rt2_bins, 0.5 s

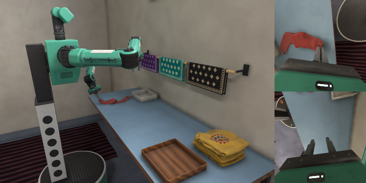R 545 -227 364, 1 1 -100, 100 1 1, 40. L 325 131 53, 33 -14 -93, -87 35 -36, 3. Base. Camera -67 -1464 637, 42 85 -31, 89 -45 -3

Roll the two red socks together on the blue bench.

0 128 128 128 128 128 128 162 115 132 118 130 131 127 255 128 128 128
